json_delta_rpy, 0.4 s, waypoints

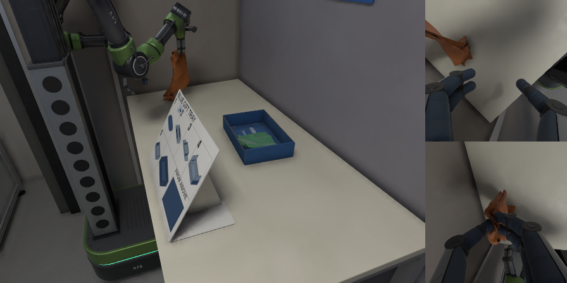R 427 201 274, 3 34 -94, -9 -94 -34, 0, tips 0 -11 146, 12 5 147, -12 5 148. L 189 205 112, 37 4 -93, -78 -52 -34, 66, tips 0 42 146, 12 -41 146, -12 -41 147. Base. Camera 156 -1223 625, 24 81 -53, 95 -30 -4

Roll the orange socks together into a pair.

{"right": {"position": {"x": -2.9, "y": 5.1, "z": 8.2}, "rotation": {"roll": 0.3, "pitch": 0.0, "yaw": -0.3}, "thumb": {"thumb_x": 0.0, "thumb_y": 20.0, "thumb_z": -9.7}, "index": {"index_x": 0.0, "index_y": -13.4, "index_z": -6.4}, "middle": {"middle_x": 0.0, "middle_y": -15.9, "middle_z": -7.9}}, "left": {"position": {"x": 0.0, "y": 0.1, "z": 0.0}, "grip": 0.53, "thumb": {"thumb_x": 0.0, "thumb_y": -0.1, "thumb_z": 0.0}, "index": {"index_x": 0.0, "index_y": -0.1, "index_z": -0.1}, "middle": {"middle_x": 0.0, "middle_y": -0.1, "middle_z": -0.1}}, "base": {"forward": 0.0, "left": -0.1, "turn_left": 0.0}}
